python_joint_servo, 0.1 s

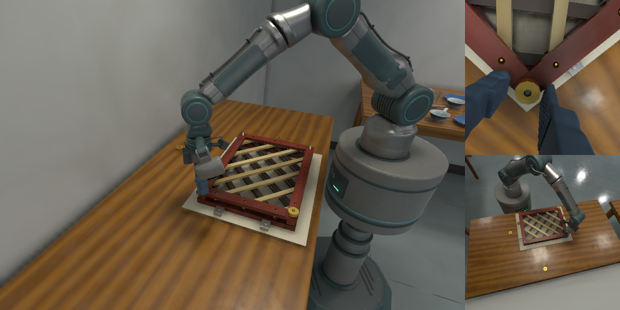R joints -14 47 82 7 51 -1, 648 176 74, -2 9 -100, -18 98 9, 41. Torso joints 202. Base. Camera 585 742 576, -3 -83 -56, -100 3 2
arm.servo_j([-0.242, 0.813, 1.438, 0.120, 0.890, -0.018])
arm.gripper.move(0.041)
torso.move(0.202)
base.move(0.000, 0.000, 0.000)

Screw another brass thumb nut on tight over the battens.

arm.servo_j([-0.242, 0.817, 1.429, 0.107, 0.940, -0.506])
